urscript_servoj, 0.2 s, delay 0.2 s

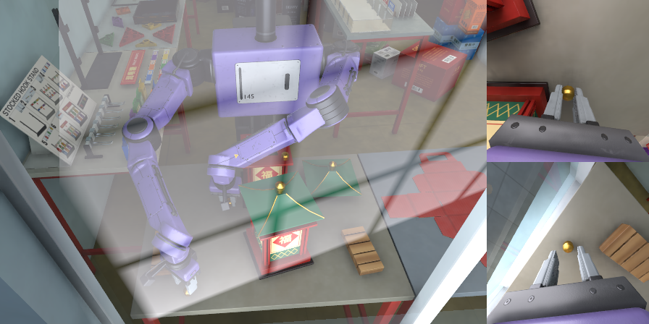R joints 76 31 93 55 -69 -95 -87, 637 -265 53, 0 0 -100, -65 -76 0, 38. L joints 97 -17 59 76 -40 -75 -89, 344 -145 42, -20 4 -98, -18 -98 0, 24. Torso joints 773. Base. Camera 1127 -92 971, -72 0 -69, 4 100 -4
servoj([1.3229, 0.5469, 1.6285, 0.9592, -1.1992, -1.6661, -1.5105]) # right
rq_move(153) # right
servoj([1.6903, -0.2884, 1.0321, 1.3298, -0.6997, -1.3134, -1.5492]) # left
rq_move(191) # left
set_torso([0.773])
set_base([0.000, 0.000, 0.0000])

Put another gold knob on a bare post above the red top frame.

servoj([1.3213, 0.5478, 1.6285, 0.9592, -1.2004, -1.6635, -1.5123]) # right
servoj([1.8538, -0.3540, 1.1889, 1.2616, -0.4948, -1.5764, -1.4986]) # left
rq_move(255) # left
set_torso([0.774])
